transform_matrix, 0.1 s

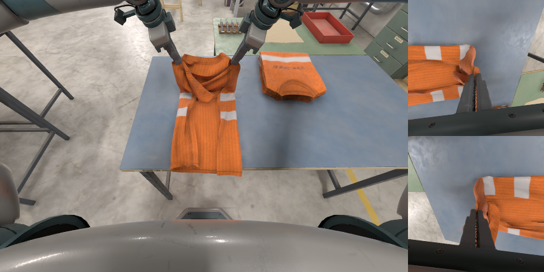R 678 -117 1014, 36 24 -90, -92 26 -30, 3. L 681 100 1015, 34 -22 -91, 93 21 30, 4. Base. Head 0 57. Camera 128 0 1350, 54 0 -84, 0 -100 0
right matrix: -0.164 -0.919 0.357 0.678 -0.937 0.258 0.235 -0.117 -0.308 -0.296 -0.904 1.014; gripper: 0.003
left matrix: -0.121 0.932 0.341 0.681 0.953 0.205 -0.222 0.100 -0.277 0.298 -0.913 1.015; gripper: 0.004
base: 0.000 0.000 0.000
head: 0.000 0.999

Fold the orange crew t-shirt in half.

right matrix: -0.163 -0.919 0.359 0.677 -0.937 0.258 0.235 -0.118 -0.309 -0.299 -0.903 1.015; gripper: 0.002
left matrix: -0.121 0.931 0.344 0.680 0.954 0.205 -0.221 0.099 -0.276 0.302 -0.913 1.016; gripper: 0.002
base: -0.058 0.000 0.002
